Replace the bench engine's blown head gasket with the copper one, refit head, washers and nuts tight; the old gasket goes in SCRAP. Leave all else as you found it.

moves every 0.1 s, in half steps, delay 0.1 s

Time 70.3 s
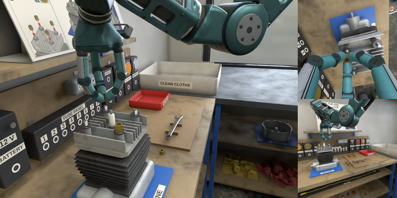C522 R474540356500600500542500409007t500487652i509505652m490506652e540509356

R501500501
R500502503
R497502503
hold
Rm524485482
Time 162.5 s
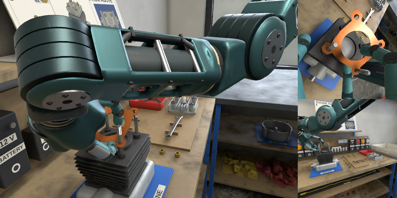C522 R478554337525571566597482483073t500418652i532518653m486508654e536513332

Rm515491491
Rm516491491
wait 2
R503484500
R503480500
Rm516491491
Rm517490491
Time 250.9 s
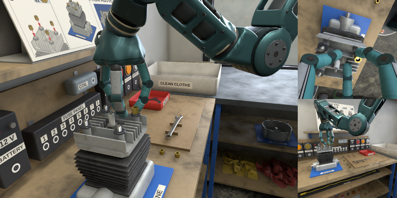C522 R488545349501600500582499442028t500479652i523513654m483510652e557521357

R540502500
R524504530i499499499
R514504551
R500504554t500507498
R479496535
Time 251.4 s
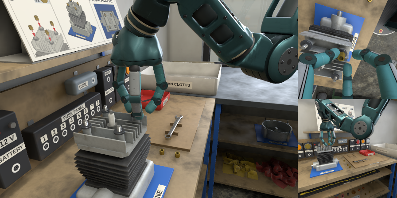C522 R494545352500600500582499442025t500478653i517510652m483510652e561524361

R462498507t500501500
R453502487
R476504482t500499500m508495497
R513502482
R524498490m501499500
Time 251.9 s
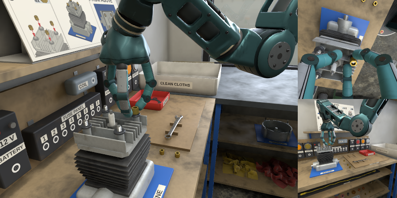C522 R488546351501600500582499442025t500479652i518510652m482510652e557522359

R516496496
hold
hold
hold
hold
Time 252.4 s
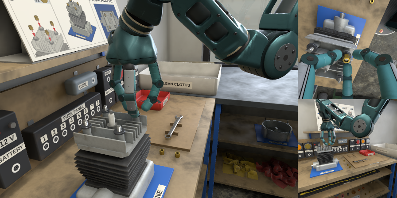C522 R491545350500600500582500442025t500479652i518510652m482510653e558522359

hold
R501500501
hold
hold
hold
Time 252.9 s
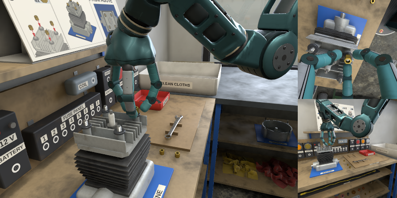C522 R491545350500600500582500442025t500479652i518510652m482510653e558522359

hold
R518500510
R533500518
R513500524
R479500524
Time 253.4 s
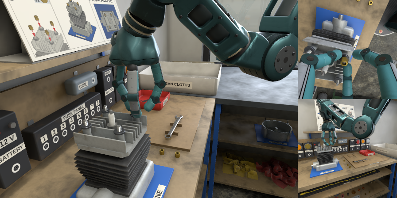C522 R494546353500600500582499442026t500479652i518510652m481511653e561523361

R458500509
R449500492m505497498
R463502475m508495497
R489502460m503498498
R517498460m501500500
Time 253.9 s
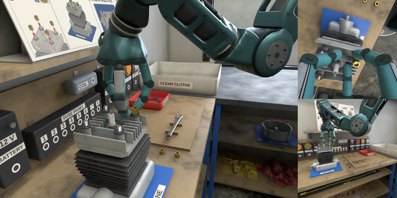C522 R486546351501600500581499442026t500479652i519511653m482510652e555520358

R538500459
R547500473i494497498
R541500498i495497498
R524502530i499499500
R511504554t500505499
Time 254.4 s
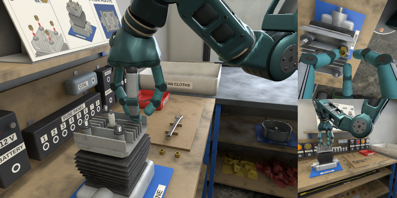C522 R494545347499600500582501443028t500474654i517510652m482510653e561523358

R497504557t500507498
R477496534
R462498507t500501500m502499499
R449502486t500499500m507496497
R459504473m509495496
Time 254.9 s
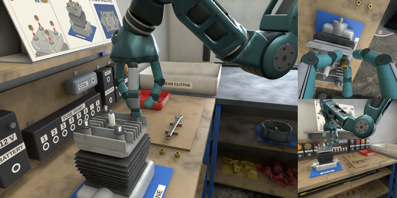C522 R490545354500600499582499443029t500480652i518510653m477513654e556521360

R483502463m505497498
R515498465m501500500
R539500463
R545500474i492496497
R540502500m499501501
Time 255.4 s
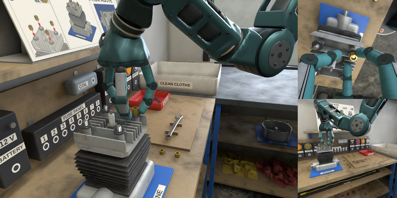C522 R491545347500600500582500442026t500479652i520511653m483510652e558522357

R524504530i499499499
R511504551t500505499i501500500
R497502554
R477496534t500504499
R462498507t500501500m502499499
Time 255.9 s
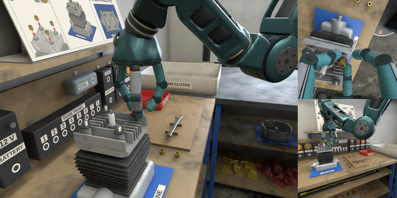C522 R494546354501600499582499443028t500480652i518510652m477513654e560523361

R450502487t500499500m508496497
R460504472m510494496
R484502462t500499500m505497498
R515498465m501500500
R538498462i495497499
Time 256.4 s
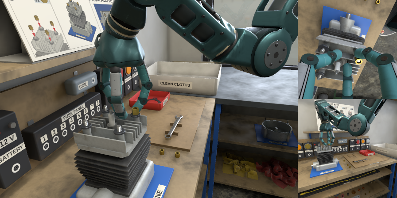C522 R486546350501600501582499442028t500479652i524514654m484509652e555520358

R547500473i493496498
R540502500m499501500
R524502530i498499499
R513504552t500505499i501500500
R499504555t500507498
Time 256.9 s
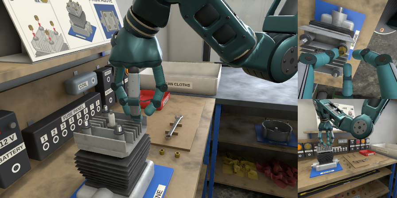C522 R494546349500600500582500443028t500474654i517510652m482510652e561524360

R480498534t500505499
R477498497t500501500m502499500
R479502470501496501500t500499500m507496498
R484504473501464501500m508496498
R494500492500432500500m503498499
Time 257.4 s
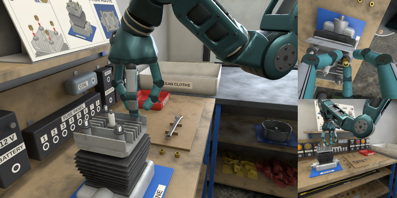C522 R491546350500600500584500446026t500480652i518510652m481511653e559523360

R504496504500416500500m501500500
R507496504499420501500
R503498500499450501500m499501500
hold
R496502499500498500500
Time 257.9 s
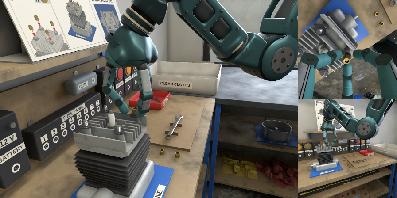C522 R491545350500600500600500504025t500479652i518511652m483510652e561524364

hold
R501500501500508500500t500503500i498499500m502499500
R503498503500542500500t500505500i496498500m504498500
R501498501500572500500
R499500499500556500500t500505500i496498500m504498500
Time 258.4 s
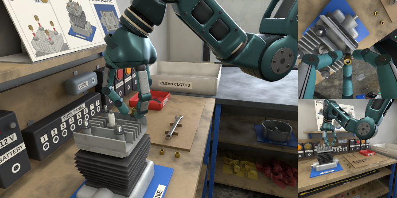C522 R491546351500600500599500483020t500482652i516509652m484509652e561524362

Rt500505500i496498500m504498500
R499500499t500505500i496498500m504498500
Rt500505500i496498500m504498500
Rt500505500i500500499m500500499
R500500500500504500500t500505497i493496496m507496496
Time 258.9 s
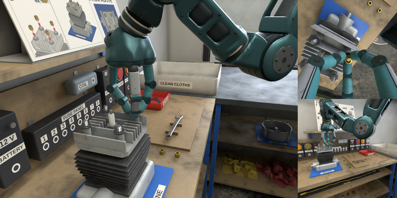C522 R491546350500600500594500467011t500489653i513507653m487507653e560523361

R500502500500530500500t500515491i480489487m521488486
R501500499500556500500t500523484i469482477m531482476
R500498500500568500500t500526482i467481473m534481472
R500498500500570500500
R500498500500570500500
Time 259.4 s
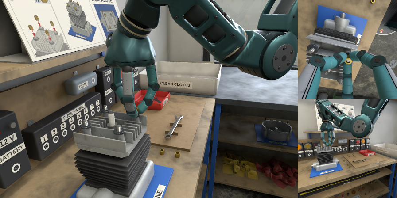C522 R491546350500600499569499427007t500491652i511506652m489507652e556521358

R499498499503566500500
R499498499503542500500t500525483
hold
hold
Rt500519488i474486481m526485481
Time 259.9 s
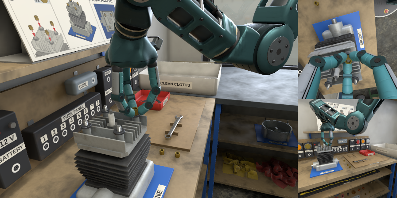C522 R491546351500600500543500410007t500491651i511506652m489506652e553518356

Rt500507497i490495495m510494495
Rt500499500i501500500m499500500
R499498499500494500500t500499500m499501500
R499500499500458500500t500498500i501501500m498501500
R500502500500420500500t500498499i501501499
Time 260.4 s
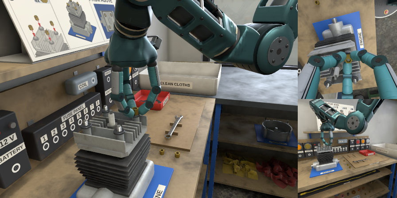C522 R490546350500600500561500421013t500488652i514508653m487507652e554519356

R503502500500402500500t500495499i503502499m496502500
R501500501499398501500t500493500i503502499
R501500501499398501500
R500500503500406500500t500497501i500500501
R499500501500442500500
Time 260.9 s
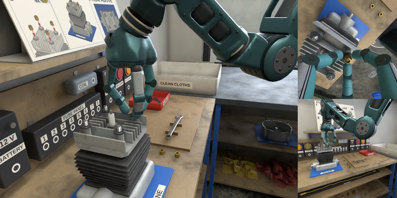C522 R491546350500600501600500498022t500481652i517510652m484509652e561524363

R500500500499480501500
hold
hold
hold
hold
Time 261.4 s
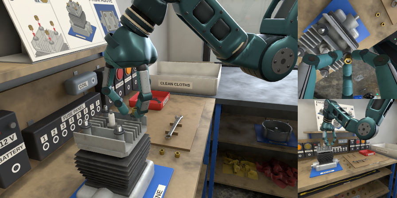C522 R491546350499600500600501501021t500481653i516509653m484509652e562524364

R501500501
R503500500
R503500500
hold
hold
hold
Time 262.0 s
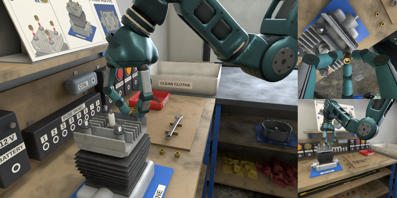C522 R491546350500600500600500501021t500481653i516509653m484509652e562525364

R500500500499498499500t500505500i495497500m504498500
hold
Rt500505500i495497500
Rt500505500i495497499m504498500
Rt500505500i495497499m504498500
R500500500501504501500t500501500i498499499m501500500
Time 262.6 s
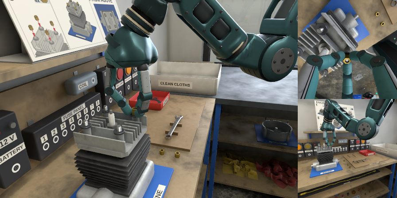C522 R491546350500600499600500502011t500486653i511506653m487507653e562524364

R500500500501532499500t500511494i485492491m513492492
R500500500501562499500t500521487i474485480m526485481
R500500500500576500500t500528480i467481470m533481471
R500498500500578500500t500527481i467481471m532481472
R501498499500578500500t500526483
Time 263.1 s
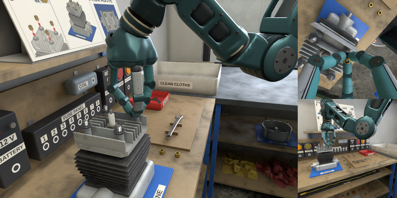C522 R491546350500600500591500458007t500489652i509505652m489506652e559523360

R500498500501572501500
R500498500501546501500
hold
R499498499500504500500
R499498499i468482472
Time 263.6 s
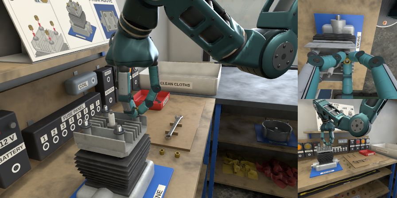C522 R491546350500600500566500425008t500488652i509505652m488507652e557521358

Rt500520488i475486481m526485481
Rt500507497i491495495m510494495
Rt500499500i501500500m499500500
R499498499500500500500t500499500m499501500
R499500499500494500500t500499500i501501500m498501500
R500500500500464500500t500499499i501501499
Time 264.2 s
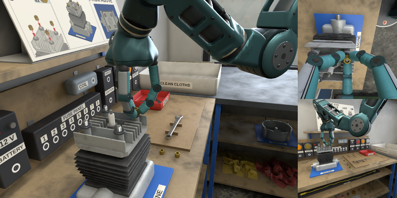C522 R491546350500600500570500429013t500486653i512507653m486508653e557521358

R500500500500438500500t500496499i502501499m497502499
R500500500500454500500i502501499m498501500
R501500501500482500500t500498500
Rt500499500i503502500
hold
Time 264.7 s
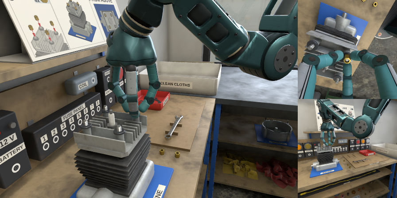C522 R491546350500600500587500450019t500482652i515508652m484509653e559523360

Rt500501501i498499501m502499500
R500500500t500504501m504497500
Ri496498500
R500500500500498500500t500505500i495497500m505497500
Rt500506500i495497500m505497500
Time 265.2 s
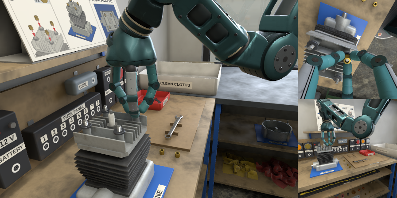C522 R491546350500600500587500451012t500486653i512507653m487507653e559523360

R500500500500500500500t500506500i495497500m501500500
R500500500500506500500t500510495i487493492m514492492
R500502500500536500500t500520487i475486480m526485480
R500502500500566500500t500524483i471483474m531482475
R500500500500580500500t500519488i476487482m525485481
